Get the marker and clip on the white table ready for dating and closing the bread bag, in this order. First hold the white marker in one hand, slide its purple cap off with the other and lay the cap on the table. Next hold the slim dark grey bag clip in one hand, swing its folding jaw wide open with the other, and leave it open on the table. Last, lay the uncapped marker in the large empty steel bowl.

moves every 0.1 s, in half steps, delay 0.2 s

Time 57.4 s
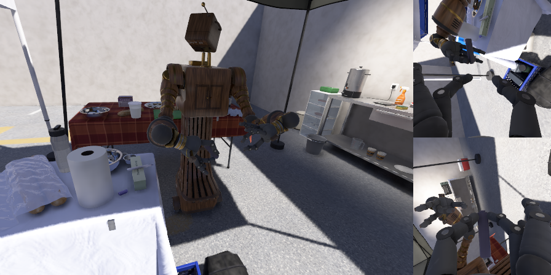C523 R512591426586544527454589504013t500485644i523578645m500516646r477578645e444586492 L544584442413541472530588536036t500528645i523398629m500474647r477397629e571589533

R558476511536502498500 L473500501501474560500
R538484506526502501500 L478506497502476556500
R521488504514500502500 L482506496504482548500
R510494503506500501500 L480504493504486538500
L479504489503490528500
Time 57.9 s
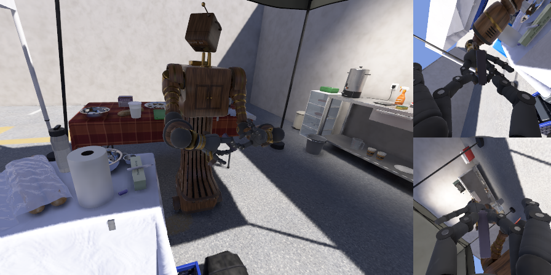C523 R529585429587531539455582535013t500485644i523578645m500516646r477578645e457579489 L537582442414495450473589537036t500528645i523398629m500474647r477397629e564607549

L477502483502494516500
L477498480500498507500
L479496483
L485498487
L492498493
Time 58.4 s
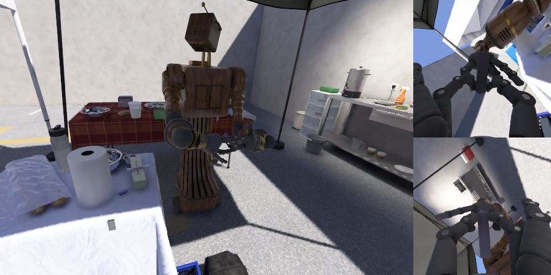C523 R530584429587530539455582536013t500485644i523578645m500516646r477578645e458578489 L532582438419481445455581537036t500528645i523398629m500474647r477397629e557610551

hold
L498498501
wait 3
L501498502
L504498502t500496500m500504500
Lt500495500m500505500
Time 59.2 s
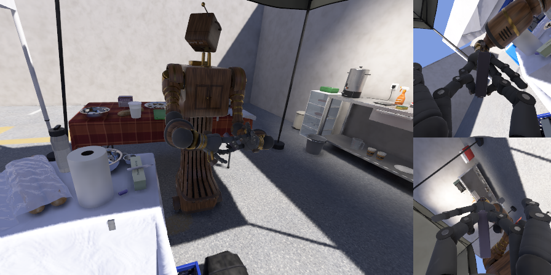C523 R530584429587530539455582536013t500485644i523578645m500516646r477578645e458578489 L530582436419481445456582537036t500528645i523398629m500474647r477397629e555609550

Lm500505500
Lt500495500m500505500
Lt500495500m500505500
Lt500495500m500505500
Lt500495500m500505500
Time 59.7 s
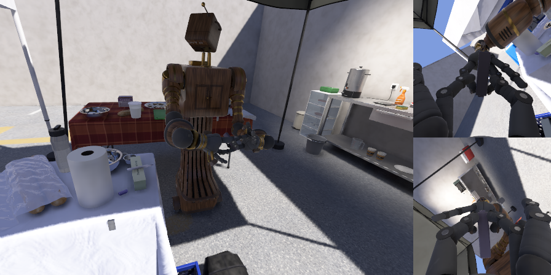C523 R530584429587530539455582536013t500485644i523578645m500516646r477578645e458578489 L530582436419481445456582537024t500522645i523398629m500480647r477397629e556609550

Lt500501500m500502500
Lt500490496i500502502m500516493r500503502
Lt500480491i500505504m500531484r500506505
Lt500472485i500506505m500540474r500506505
Lt500473486i500506505m500538476r500506505
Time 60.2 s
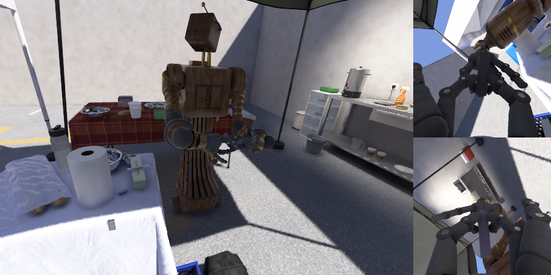C523 R530584429587530539455582536013t500485644i523578645m500516646r477578645e458578489 L530582436419481445456582537016t500519644i523398630m500485646r477399630e556609550

Li500506505r500506505
Lt500474487i500507505m500537476r500507505
Li500507504r500507504
Rt500525487m500460475 Li500507504r500507504
R497498500498502501500t500526486m500459473 Li500507504r500507504
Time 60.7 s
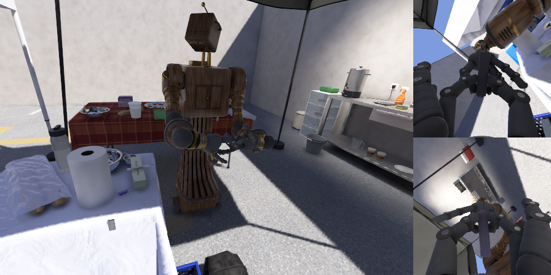C523 R530584429587530539455582536013t500485644i523578645m500516646r477578645e458578489 L530582436419481445455582537012t500517643i523408637m500487645r477408638e556609550

R494498499497506502500m500458473 Li500507504r500507504
R490496497494512505500 L500498503500498500500i500507504r500507504
R488496494490518507500 Li500506503r500507503
R484494492487524510500 L501498504502498499500i500505503
R482492493484528512500
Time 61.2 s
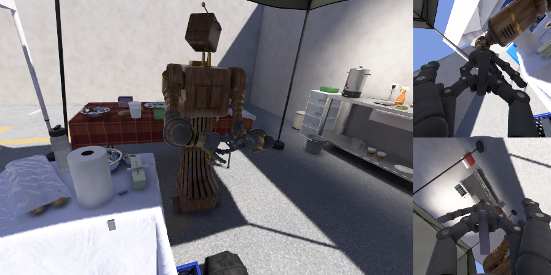C523 R529584428588534532455582536013t500485644i523578645m500516646r477578645e456582491 L530582436419481444455582537012t500516643i523418643m500487645r477419643e555609550

R480492493481534515500 L501498502502498499500
R475490494481538517500 L501500502502496499500
R473486498479540519500 L500498503502496499500
R474484499476542518500 L501498504503496498500
R476484501475542519500 L501498504503496498500
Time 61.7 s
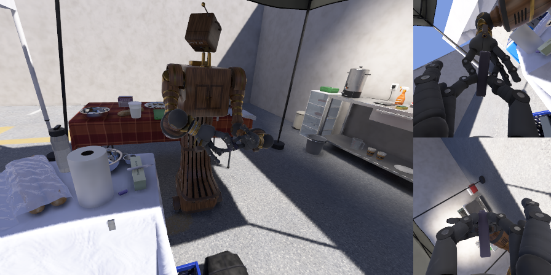C523 R523582426587549497455582536013t500485644i523578645m500516646r477578645e451594498 L531582437421482442455581537012t500516643i523422645m500487645r477423645e555610551

R476484505476542518500 L500500503502496499500
R478482507478540517500
R480484507479536516500 L501500502502498499500
R485486507483530513500 L501498502503498498500
R489488508486526511500 L501500502502498499500
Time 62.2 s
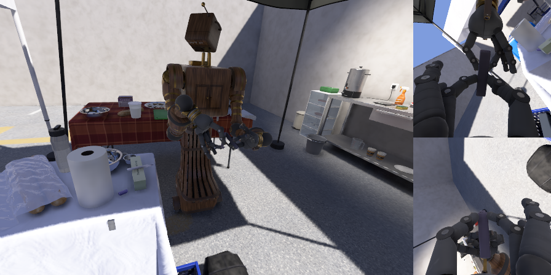C523 R515578425568557454455582535013t500485644i523578645m500516646r477578645e455604510 L531582437422484439455582536012t500516643i523422646m500487645r477423645e553611553

R492492506490520510500 L500500503502498499500
R495494504493512508500
R498496501497506502500
hold
hold
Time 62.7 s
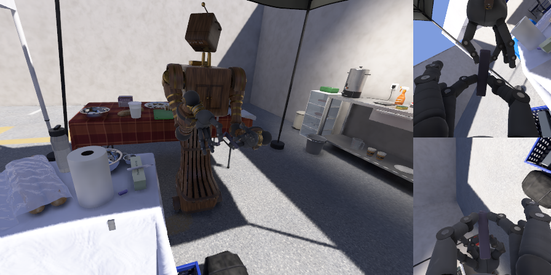C523 R512576427553557437455582535013t500485644i523578645m500516646r477578645e466607518 L531582437423486437455582537012t500517643i523422646m500487645r477423645e553611554

hold
Rt500520491m500467482
Rt500507497m500487495
Rt500499500m500501500 Lt500476488m500536478
Rt500498500m500502500
Rt500497500m500502500
Rt500496500m500502500
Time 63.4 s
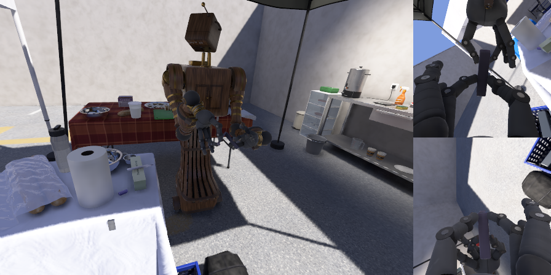C523 R512576427553556436455582536016t500484645i523578645m500517647r477578645e467607518 L531582437423486437455582537012t500517643i523422646m500487645r477423645e553611554

Rt500493500i500512494m500504499r500512494
R498500501i500514492m500504499r500514492
Ri500514492r500514492
Ri500511492r500511492
Ri500510492m500499500r500510492
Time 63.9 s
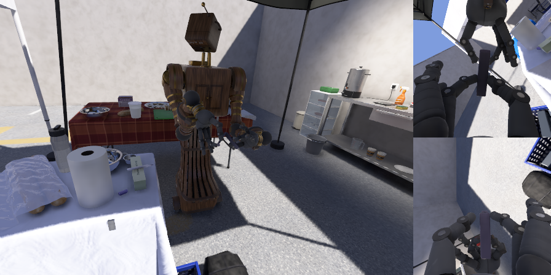C523 R512576427553556436455582535028t500478645i523587641m500523646r477587641e466607518 L531582437423486437455581537012t500517643i523422646m500487645r477423645e553611554

Ri500507494r500507494
Ri500508493r500509493
R501500502502496499500
R501500502503492498500i500504496r500503497 L502500499498502501500
R500500500506486495500i500503497r500501499 L502502496497504502500
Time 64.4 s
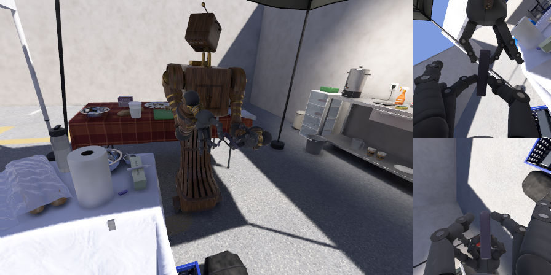C523 R512576427553556437455582535030t500476645i523600632m500523646r477600631e466608518 L531582438423486437455582537012t500517643i523422646m500487645r477423645e553611554

R500500500511480492500 L502504493497506502500
R499502498516474488500i500503498 L502504493495510504500
R499502498517470487500 L502504493494512505500
R500502500519464483500 L503506490494512505500
R502502499521460481500 L504506489492512506500
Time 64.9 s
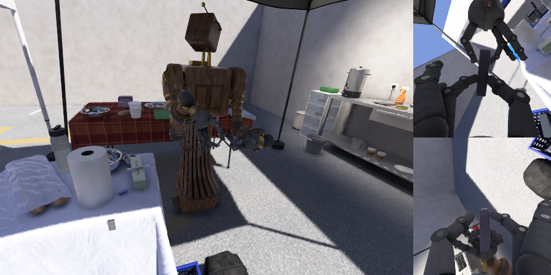C523 R513576427565557450455582535029t500476645i523600631m500523646r477602629e456606512 L532583436420483442455582537012t500517643i523422646m500487645r477423645e555610551

R499504496524458482500 L504506489492514506500
R498502494524458482500 L503506488494514505500
R498500494519462483500 L502504489494512505500
R499500496518466484500 L501504492494510505500
R499498496515472486500 L502502493495510504500
